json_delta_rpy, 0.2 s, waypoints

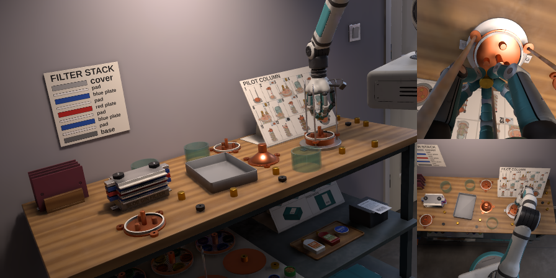R 552 -372 116, 0 0 -100, 86 51 0, 16, tips 0 -16 145, 15 -5 146, 10 13 146, -10 13 145, -16 -5 146. Base. Camera -131 1045 515, 65 -71 -28, -76 -64 -12

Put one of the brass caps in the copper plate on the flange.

{"arm": {"position": {"x": -0.2, "y": 0.8, "z": -31.6}, "rotation": {"roll": -0.2, "pitch": -0.2, "yaw": 0.0}, "grip": 0.01, "thumb": {"thumb_x": 0.0, "thumb_y": 13.5, "thumb_z": -8.0}, "index": {"index_x": -20.6, "index_y": 7.0, "index_z": -13.6}, "middle": {"middle_x": -12.9, "middle_y": -17.6, "middle_z": -13.5}, "ring": {"ring_x": 11.1, "ring_y": -16.0, "ring_z": -12.0}, "little": {"little_x": 21.0, "little_y": 6.1, "little_z": -13.1}}}
